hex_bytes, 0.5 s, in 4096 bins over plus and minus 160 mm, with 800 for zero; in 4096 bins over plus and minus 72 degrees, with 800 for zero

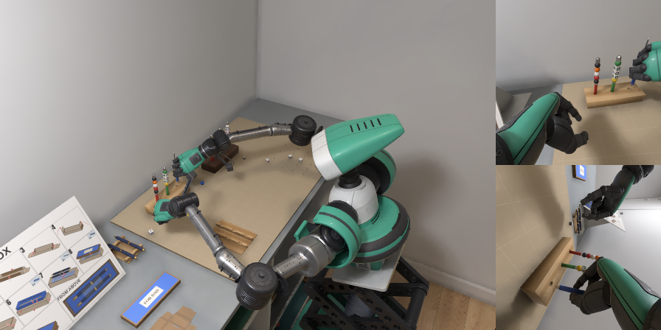R -262 984 1310, -66 64 38, -51 -1 -86, 0, tips 16 35 124, 16 56 126, 7 44 65, -10 42 57, -21 41 52. L -249 1003 1096, 13 88 45, 96 -1 -27, 12, tips 15 -28 124, 15 -66 126, 6 -44 74, -10 -40 66, -21 -39 60. Base. Camera 1092, 0 58 81, 100 -1 0

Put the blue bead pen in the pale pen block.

9168058F17F7802822FFF800800800800800800800800800800800800800800800800800800800800800DFC800800800800800800800800800800800800800800800800800800
